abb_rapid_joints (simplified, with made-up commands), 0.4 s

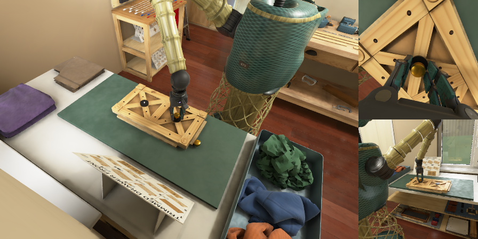R joints 130 21 32 121 -69 -40 17, 612 -97 85, 0 0 -100, 81 -59 0, 39. Torso joints 614. Base. Camera 1118 338 825, -50 -41 -76, -69 72 7
MoveAbsJ [129.5,20.9,32.4,120.7,-68.6,-40.5,16.6], v10, fine, tool0;
g_MoveTo 39.1;
Set_torso [614.2];
Set_base [0.0,0.0,0.0];

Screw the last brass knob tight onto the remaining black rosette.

MoveAbsJ [130.8,21.5,36.4,119.9,-65.5,-44.8,9.5], v150, fine, tool0;
